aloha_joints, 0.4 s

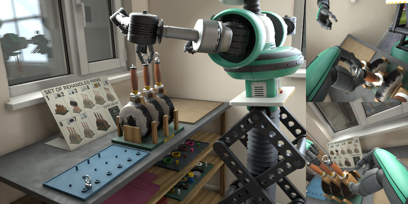R joints 77 105 -71 137 131 -25 32, 389 -182 383, 2 88 -47, 100 -2 0, 21, tips 14 22 125, 15 72 126, 6 43 74, -10 40 66, -22 39 59. L joints 107 42 -90 84 134 -86 -71, 471 108 361, 1 -2 -100, 40 92 -1, 13, tips 15 -33 123, 23 -62 125, 6 -61 125, -10 -43 56, -22 -41 51. Torso joints 288. Base. Camera -275 1145 490, 55 -80 -25, -83 -56 -6
[1.868, 0.735, -1.574, 1.457, 2.331, -1.493, -1.232, 0.14, 0.015, -0.033, 0.123, 0.023, -0.062, 0.125, 0.006, -0.061, 0.125, -0.010, -0.043, 0.056, -0.022, -0.041, 0.051, 1.337, 1.836, -1.237, 2.390, 2.288, -0.441, 0.554, 0.22, 0.014, 0.022, 0.125, 0.015, 0.072, 0.126, 0.006, 0.043, 0.074, -0.010, 0.040, 0.066, -0.022, 0.039, 0.059, 0.288, 0.000, 0.000, 0.000]

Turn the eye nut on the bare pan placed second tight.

[1.841, 0.486, -1.552, 1.166, 2.337, -1.918, -1.783, 0.17, 0.015, -0.032, 0.123, 0.023, -0.064, 0.125, 0.006, -0.063, 0.125, -0.010, -0.043, 0.055, -0.021, -0.041, 0.051, 1.337, 1.836, -1.232, 2.393, 2.285, -0.442, 0.562, 0.22, 0.014, 0.022, 0.125, 0.015, 0.072, 0.126, 0.006, 0.043, 0.074, -0.010, 0.040, 0.066, -0.021, 0.040, 0.059, 0.287, 0.000, 0.000, 0.000]
